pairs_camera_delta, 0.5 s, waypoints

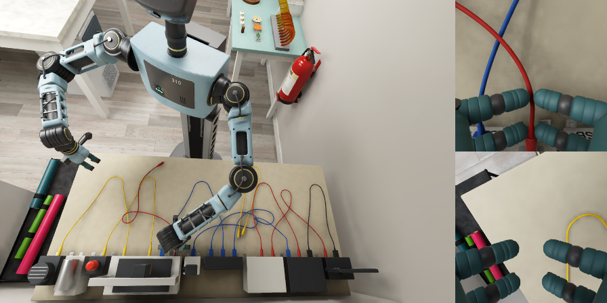R -600 49 889, -13 45 89, 90 42 -8, 20, tips 19 -18 109, 19 18 109, -19 18 109, -19 -18 109. L -215 381 862, -13 45 88, 99 6 12, 3, tips 19 10 108, 19 -9 108, -19 -10 108, -19 11 108. Base. Camera 984, 13 -45 -88

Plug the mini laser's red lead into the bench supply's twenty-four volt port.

R: position x=+0 y=-1 z=+0 rotation rx=-0.1 ry=+0.0 rz=+0.0 grip=+1 thumb thumb_x=+0 thumb_y=+0 thumb_z=+0 index index_x=+0 index_y=+1 index_z=+0 middle middle_x=+0 middle_y=+0 middle_z=+0 ring ring_x=+0 ring_y=+1 ring_z=+0 | L: position x=-4 y=-65 z=-34 rotation rx=+2.1 ry=-5.3 rz=-10.9 grip=+18 thumb thumb_x=+0 thumb_y=+9 thumb_z=+2 index index_x=+0 index_y=-9 index_z=+1 middle middle_x=+0 middle_y=-9 middle_z=+1 ring ring_x=+0 ring_y=+7 ring_z=+1 | base forward=+0 left=+0 turn_left=+0.0
